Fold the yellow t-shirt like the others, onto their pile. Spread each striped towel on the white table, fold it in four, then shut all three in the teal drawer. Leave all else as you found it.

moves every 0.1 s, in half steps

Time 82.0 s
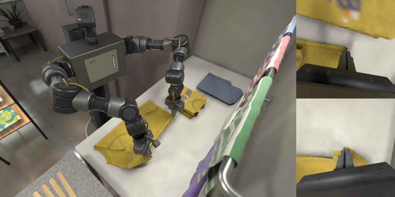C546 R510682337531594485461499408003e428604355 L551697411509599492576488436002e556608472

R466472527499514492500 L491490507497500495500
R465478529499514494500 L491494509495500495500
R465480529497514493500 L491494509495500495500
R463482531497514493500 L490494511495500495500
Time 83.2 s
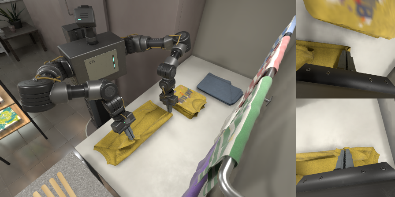C546 R488675355539587470437502422003e410595348 L545695416519597484574475437002e557605477

R461512531497514491500 L489502508495500495500
R463514531497514493500 L489502508495500493500
R465520531497514493500 L491504509495500493500
R465526529497514493500e527484520 L491506509495500495500
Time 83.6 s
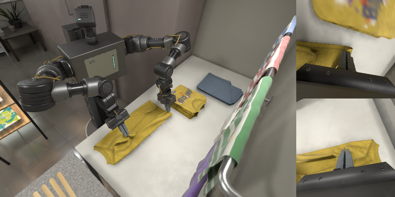C546 R480678361541584465430504429003e411595349 L543695418523595481573470438002e557605477

R468532526497516491500e535478525 L493508509495500495500
R470534524497516491500e544486529 L493508507495500495500
R474538522497516491500e553502526 L493508507495500493500
R479540517495516493500e566504534 L493508505495500493500
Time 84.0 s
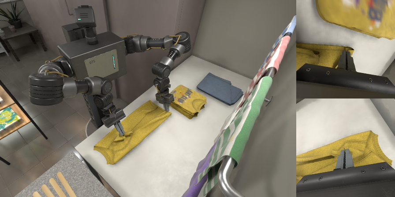C546 R474685366542581459423507436003e419592354 L541697419526594477572465439002e557606477

R484546514495518491500e578504546 L495510503495500493500
R486548512495518491500e578512544 L497510504495500493500
R491542509497516493500e565520536 L497510504495500495500
R493532505499512496500e547522525 L498508502497500495500
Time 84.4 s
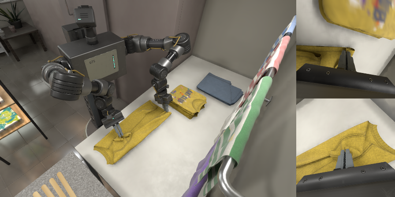C546 R471694368541578452417510445003e432595362 L540699420530592474570460441002e557607475

hold
R498506500498502498500
hold
R500500502
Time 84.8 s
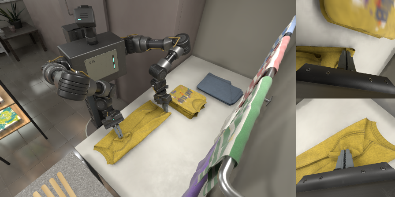C546 R471696368541577451416511447003e436597364 L540699420531591474569459441002e557607475

hold
hold
hold
R505488495
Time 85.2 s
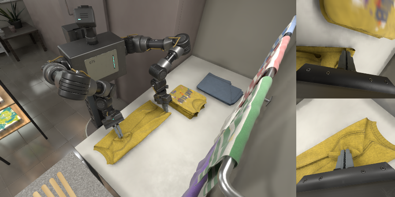C546 R471696368541577450416511447003e436597364 L540699420531591474570459441002e557607475

R510476489
R519462483
R524456477
R528454472
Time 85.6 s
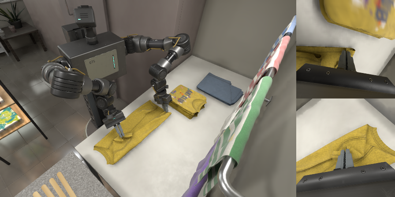C546 R474690365541576450416511447003e430592361 L540699420531591474570459441002e557607475

R531460470502500500500
R533466467502496502500
R536474465503492505500
R538480461505488509500
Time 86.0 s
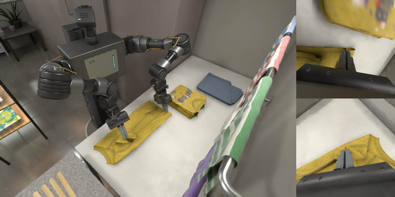C546 R481683359541578452417510445003e422590357 L540699420531591474570459441002e557607475

R538482459506486511500e463502478
R541484458506486511500e472504484
R541488458506486511500e482506487
R540496462507488509500
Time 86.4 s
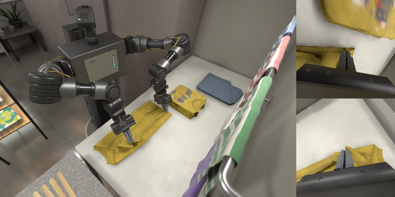C546 R489680351538583459422506438003e417591353 L540699420531591474570459441002e557607475

R538504461503490507500
R538516463
R535528467500498500500
R530532472
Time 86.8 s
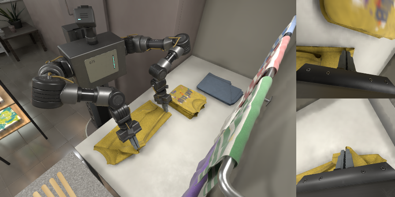C546 R496683344537585463424505435003e419596352 L540699420531591474570459441002e557607475

R521526481
R505510497
R486498510
R472488524
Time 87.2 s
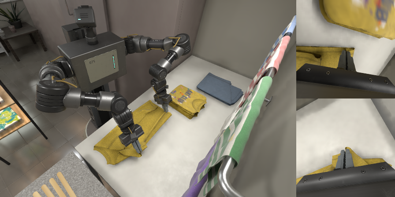C546 R498686343538585462424505435003e420598351 L540699420531591474570459441002e557607475

R463486531
R460490535e484478502
R460494535500502500500e487478504
R460502535499506496500e495484505
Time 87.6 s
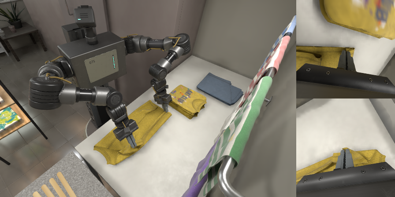C546 R490684349538584462424505435003e417595351 L540699420531591474570459441002e557607475

R463506533495512491500
R463514531494516489500
R465520531492518487500
R465524529494516487500
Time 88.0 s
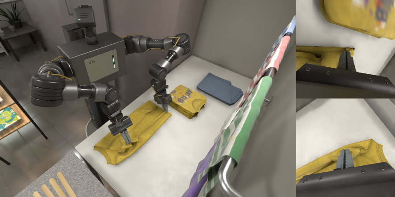C546 R483686355540580455419509442003e419594353 L540699420531591474570459441002e557607475

R468526527494512489500
R470530526497508495500
R472536524
R477534521500502500500
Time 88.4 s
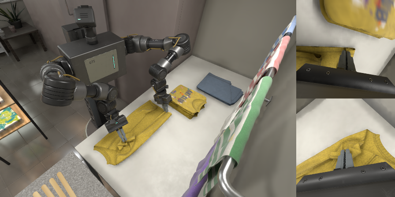C546 R477692360541577451416511447003e426596356 L540699420531591474570459441002e557607475

R482526513
R491514507
hold
hold
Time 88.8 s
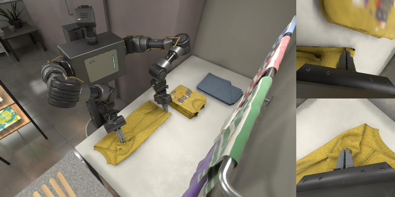C546 R475695362541577451416511447003e429599357 L540699420531591474570459441002e557607475

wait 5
R500500502500500500510 L500500502500500500510
R500500502500500500512 L498498502500500500514
L495498503
R498500500500500500506 L493498505
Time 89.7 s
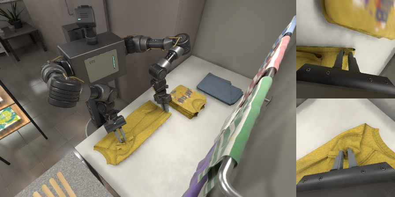C546 R475695362541577451416511447015e429599357 L540699420531591474570459441016e557607475

R491500507 L488498510
R482498515 L479496517500500500506e493484495
R474496522 L470492526e483468489
R470494526504502503507 L467488529502502500503e481456491
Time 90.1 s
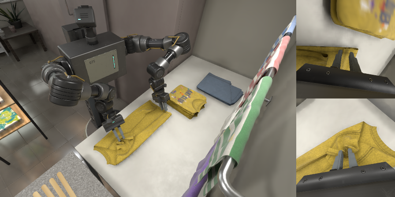C546 R472695364541577451416511447016e430598359 L536698423531591474570459441022e555604474

R470490524511504508500 L470480526509510505500e487458504
R475482518520508513505 L473472518516516513504
R482474515528508516500 L480466511522520515500
R488466514530510515500 L482462509522520515500
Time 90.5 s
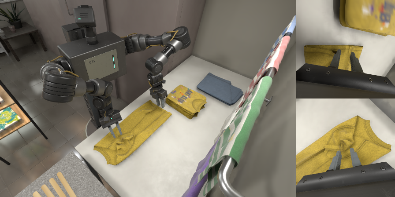C546 R467692368533585458413511452028e424592357 L531694427523595480566469431029e554597476

R490462511528510514500 L485458508520524513500
R493462505527512512500 L485458506517526511500
R498464502527512512500e451474493 L484458502515530508500
R502464498525514510504 L484460498513530506500
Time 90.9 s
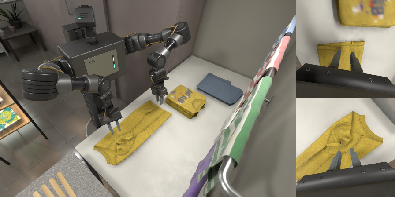C546 R465685370523593473409511461028e413587354 L528685428513598488555483418029e553592480

R507462495525514510500 L483460491512532504500
R509462493523514509500 L483462489509530505500
R509468491519512507500 L485468490507526505500
R509476493515510506500 L489476492508520503500
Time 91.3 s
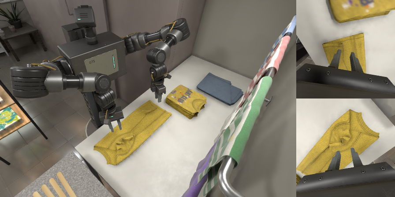C546 R467678368515598486405510471032e407584353 L525678426508599493538490408029e551587480

R505486497 L494486497
hold
hold
R500500500
hold
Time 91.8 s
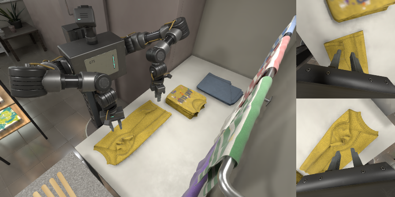C546 R467676368513598489404510474032e406584353 L524676426507600494533492406029e549586479

R507502497502498500500
R514504490502492502500
R525508483503482507504
R536516477505474509500
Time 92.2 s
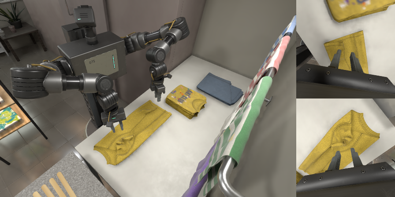C546 R470677366512599491405508469032e408585353 L524676426507600494533492406029e550586479

R542526474506468511506
R540536474506466511500
R534542477504468511503
R529546480504468511500
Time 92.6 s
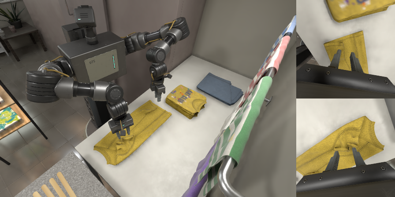C546 R478683362505600497414503449041e417590354 L524676426507600494533492406029e549586479

R525552482505472509500
R523558483505478507500
R516560486501488504500
R512554490500494502500e526532502
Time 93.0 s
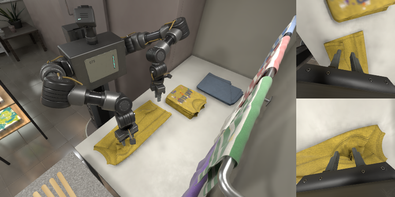C546 R482694358500600500423500437041e425598355 L524676426507600494533492406029e549586479

R502538498e512518500
R491518507
R479504517
R470500526
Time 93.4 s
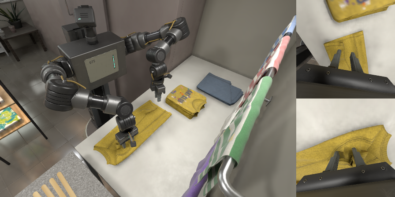C546 R481699359500600500423500436041e426600354 L524676426507600494533492406029e550586479

R465500529
R463500533
R461500533
R461500533
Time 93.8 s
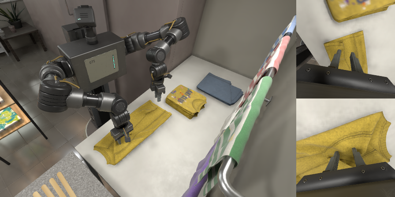C546 R474699365500600500423500436041e421599352 L524676426507600494533492406029e550586479

R461500533
R461500531
R459496530
R459488528
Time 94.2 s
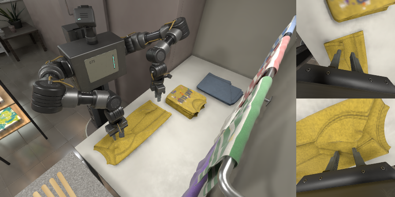C546 R466699371500600500423500436041e417598350 L524676426507600494533492406029e550586479

R464478523502502500500e478476501
R476468515500506500500
R487462508500514500500
R494460501500520500500
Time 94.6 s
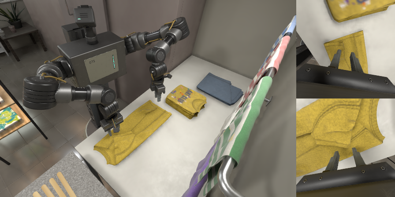C546 R461694374501600500421500439041e413593350 L524676426507600494533492406029e550586479

R495458495502524502497
R497454491502526502500
R498452490500526500500
R498448488500526500500
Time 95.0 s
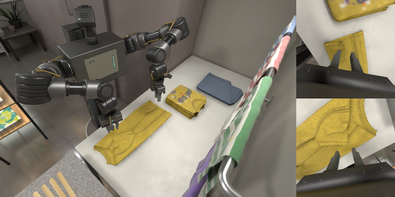C546 R460685373500600500411500454038e409588351 L524676426507600494533492406029e550586479

R496452485500522500500
R498458486500518500500
R500474490500512500500
R501486496500506500497
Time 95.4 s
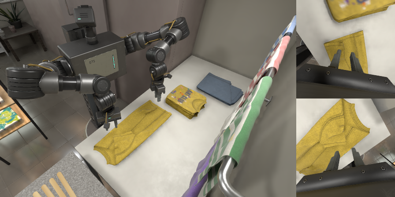C546 R460677370500600500406500465038e405584352 L524676426507600494533492406029e550586479

hold
hold
hold
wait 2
B500500496
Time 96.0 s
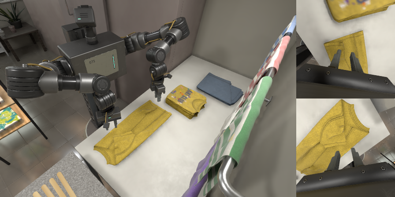C546 R460676370500600500406500466035e405584352 L524676426507600494533492406029e550586479

B500500485
B500500469
R496500497 L496500497 B500500454
R494500497 L495500495 B500500442
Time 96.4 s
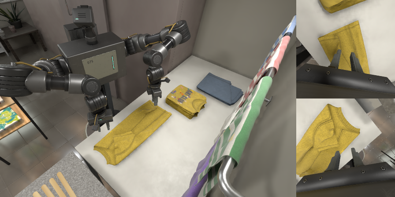C546 R448676366500600500403500476035e394584353 L517677415506600494524492403029e549586468

B500500434
L498498500500502500500 B500500429
R498500502 B500500429
B500500434
